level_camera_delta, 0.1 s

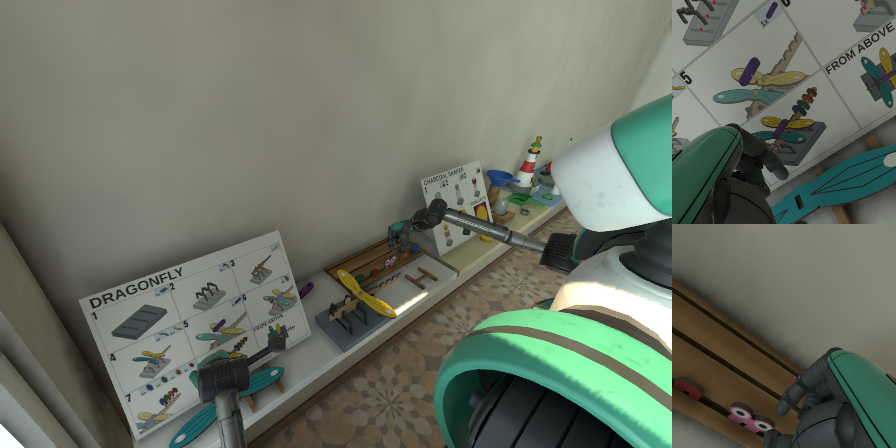R 232 609 856, -1 100 0, -60 -1 80, 5, tips 15 32 125, 16 61 125, 6 44 75, -10 40 66, -21 39 60. L -197 642 377, 5 100 5, 64 1 -77, 26, tips 15 -18 124, 15 -75 125, 6 -44 74, -10 -40 66, -21 -39 60. Base. Camera 1498, 2 51 86, 100 -4 0

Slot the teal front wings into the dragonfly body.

R500506501500497499501t500500500i499500500m500500500l500500500 L500500500500500500501t500500500i500500500m500500500r500500500l501500500
